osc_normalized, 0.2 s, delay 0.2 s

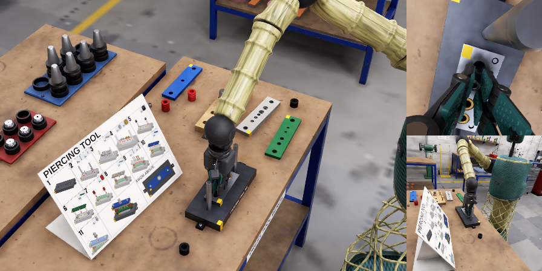R 728 93 66, -1 0 -100, 92 -38 -1, 11. Base. Camera 651 1275 1387, 8 -73 -68, -99 -10 0

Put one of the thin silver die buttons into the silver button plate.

[0.000, 0.000, 0.000, 0.000, 0.000, 0.000, 0.99, 0.000, 0.000, 0.000]
